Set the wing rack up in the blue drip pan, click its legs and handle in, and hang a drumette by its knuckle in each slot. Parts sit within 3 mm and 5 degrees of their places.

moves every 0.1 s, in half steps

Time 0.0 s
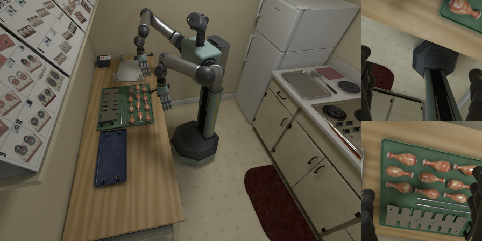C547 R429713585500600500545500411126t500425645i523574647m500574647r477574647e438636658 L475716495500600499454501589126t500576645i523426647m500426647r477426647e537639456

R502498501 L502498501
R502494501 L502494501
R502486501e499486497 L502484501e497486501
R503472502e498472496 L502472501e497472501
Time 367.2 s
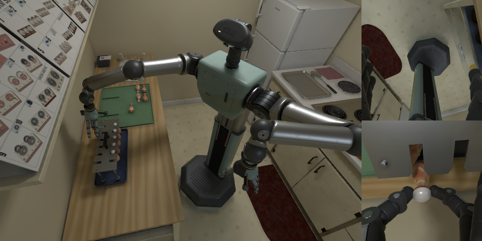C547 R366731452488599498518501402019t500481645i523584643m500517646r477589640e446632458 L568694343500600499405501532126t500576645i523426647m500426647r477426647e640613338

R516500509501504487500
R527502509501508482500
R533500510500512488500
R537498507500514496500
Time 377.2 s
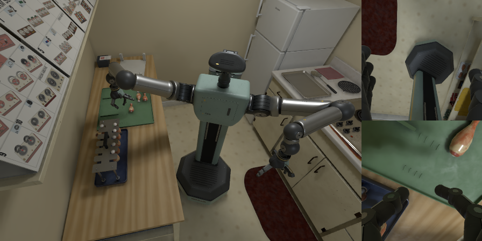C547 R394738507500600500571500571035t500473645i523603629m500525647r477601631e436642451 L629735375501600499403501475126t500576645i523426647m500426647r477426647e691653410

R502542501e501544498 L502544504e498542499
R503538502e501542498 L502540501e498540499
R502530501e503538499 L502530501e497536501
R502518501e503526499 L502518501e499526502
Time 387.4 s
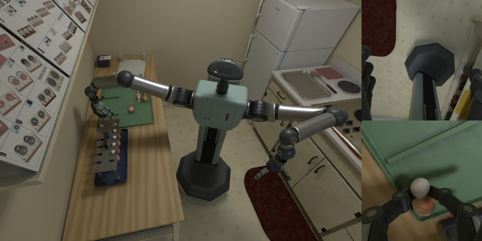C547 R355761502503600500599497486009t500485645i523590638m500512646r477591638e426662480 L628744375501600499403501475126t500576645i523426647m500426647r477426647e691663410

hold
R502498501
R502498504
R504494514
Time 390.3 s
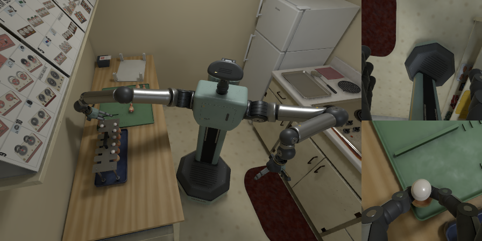C547 R354755491507589544599499485009t500486644i523590638m500512646r477591638e429668451 L628744375501600499403501475126t500576645i523426647m500426647r477426647e691663410

Rm500495498
Rm500494498r500499501
R502500501500500500500t500503499i500498501r500498501
Ri500497502r500497502
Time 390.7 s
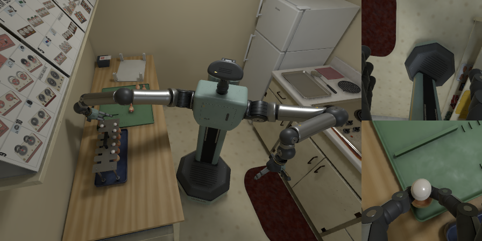C547 R354755491508588547599499485009t500486644i523590638m500512646r477590638e429669450 L629744375501600499403501475126t500576645i523426647m500426647r477426647e691663410

hold
R501500498504500498500r500498501
R500502496509500496500
R499504490518500497500
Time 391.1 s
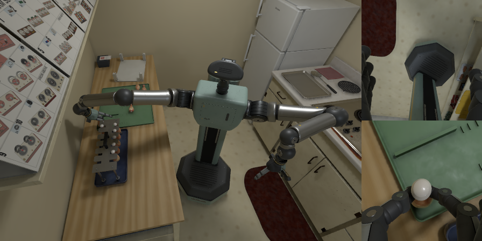C547 R354755490509586550599499485009t500486644i523588640m500512646r477587640e428671450 L629744375501600499403501475126t500576645i523426647m500426647r477426647e691663410

R497504485525500493500
R495506481527500493500
R495508485527500493500
R496508491522500494500 L501498503
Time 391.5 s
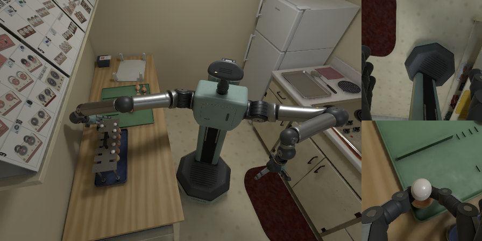C547 R353755486513574565599497484008t500486644i523587640m500512646r477587640e427680446 L629744375501600499403501475126t500576645i523426647m500426647r477426647e691663410

R499506497514502496500
R502506501
hold
hold
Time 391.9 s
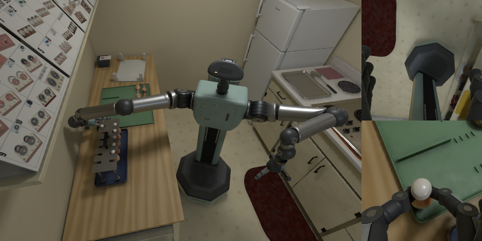C547 R353755485515570570598496483008t500486644i523587640m500512646r477587640e427684446 L629744375501600499403501475126t500576645i523426647m500426647r477426647e691663410

Rt500502499i500499500m500495498
Rt500501500m500498500
Rt500499500i500501500m500501500
Ri500501500
Rt500499500m500501500
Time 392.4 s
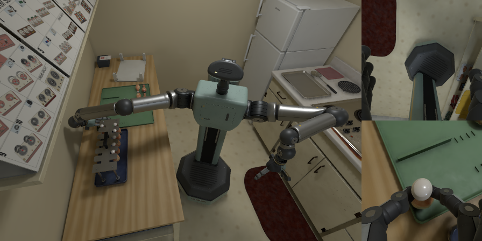C547 R353756485515570570598496483012t500484644i523588640m500514646r477587640e427684446 L629744375501600499403501475126t500576645i523426647m500426647r477426647e691663410

Rt500499500
Rt500497500m500502500
Rt500492500i500505497m500507500r500505497
R501500503t500487500i500510493m500513500r500509494
Rt500487500i500511492m500514500r500510493
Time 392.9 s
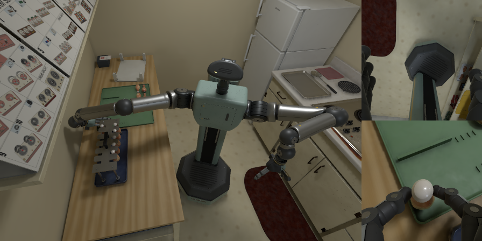C547 R353756485515570570598496483029t500476645i523594636m500523646r477592637e427685446 L628744375501600499403501475126t500576645i523426647m500426647r477426647e691663410

Rt500489500i500509493m500511500r500509494
Ri500506495r500506495
Ri500504497r500505496
hold
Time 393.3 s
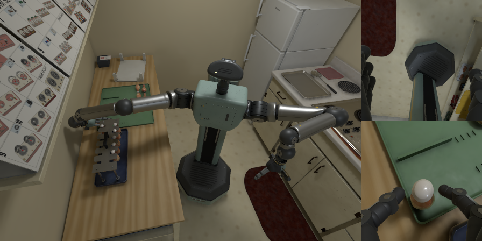C547 R353756485515570570598496483046t500467645i523602630m500531646r477601630e427685446 L628744375501600499403501475126t500576645i523426647m500426647r477426647e691663410

Ri500501499r500503498
hold
R503498502500496500500
R503496502495486497500i500501499
R505494503486472492500
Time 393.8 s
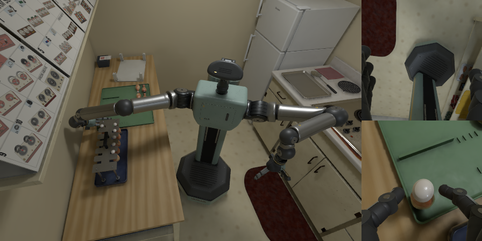C547 R352756485512571569599495488046t500467645i523602630m500531646r477603629e428684444 L628744375501600499403501475126t500576645i523426647m500426647r477426647e691663410

R507492504475450483500
R509490505465430477500
R509486505459420474500
R506484506456416472500
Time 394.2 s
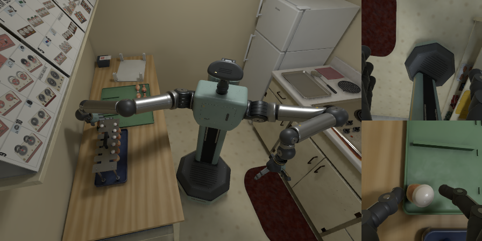C547 R353755486495585553591482537046t500467645i523602629m500531646r477603629e433676436 L629744375501600499403501475126t500576645i523426647m500426647r477426647e691663410

R503484506454414471500
R500484507456414472500
R499482506458416473500
R499482506459420474500
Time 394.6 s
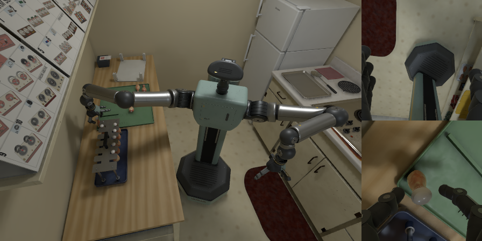C547 R353752486491598518545487589046t500467645i523602629m500531646r477603629e429669449 L629744375501600499403501475126t500576645i523426647m500426647r477426647e691663410

R500488504469440482500e473484604
R502492504479462488500e487484578
R503494499490482494500
hold
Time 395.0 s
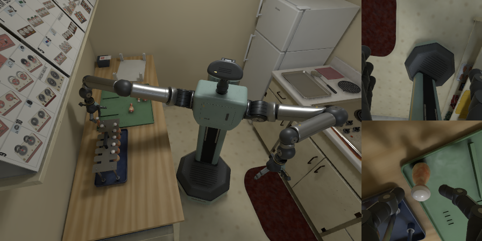C547 R353750487499600501513500599046t500467645i523602629m500531646r477603629e425666465 L628743375501600499403501475126t500576645i523426647m500426647r477426647e691663410

hold
R502498501500500500500
hold
R502498504t500501500m500499500
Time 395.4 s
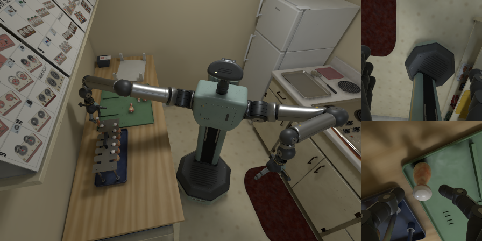C547 R353750486499600501513500599046t500467645i523602629m500531646r477603629e425667466 L628744375501600499403501475126t500576645i523426647m500426647r477426647e691663410

R500496504t500505500m500495500
Rt500508500m500492500
R501496503t500511500m500489500
Rt500512500m500489500
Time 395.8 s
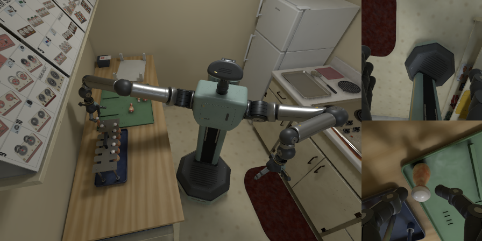C547 R353750487499600501513500599033t500473645i523602629m500524646r477603629e425667467 L628744375501600499403501475126t500576645i523426647m500426647r477426647e691663410

Rt500502500i500499501m500496499
Rt500506498i500496504m500491497r500497502
Rt500500501i500501500m500498500r500500499
Rt500502500i500500499m500498500r500501499
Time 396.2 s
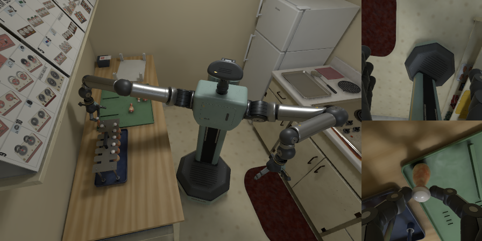C547 R353750487499600501513500599021t500478644i523601631m500518646r477600631e425667467 L628744375501600499403501475126t500576645i523426647m500426647r477426647e691663410

Rt500505499i500499500m500494499r500499501
Rt500508497i500495504m500489496r500495504
Rt500508497i500494504m500489496r500494505
Rt500509497i500495504m500488496r500494505
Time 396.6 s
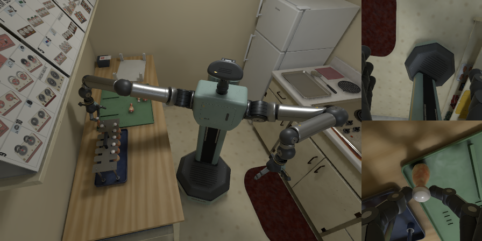C547 R353750487499600501513500599019t500480644i523594637m500517646r477598633e425667467 L628744375501600499403501475126t500576645i523426647m500426647r477426647e691663410

Ri500497502r500494505
Ri500499501r500493505
Rt500508498i500499501r500493504
Ri500498502r500493504
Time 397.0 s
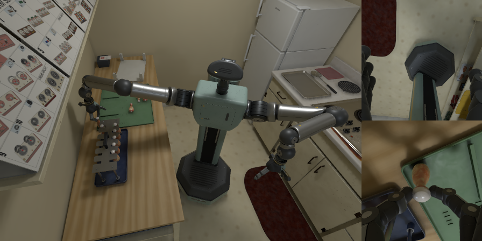C547 R353750487499600501513500599019t500480644i523590639m500517646r477590639e425667467 L628744375501600499403501475126t500576645i523426647m500426647r477426647e691663410

R502496501i500498501r500493504
Rr500493504
Ri500499501r500493504
Ri500497502r500493503
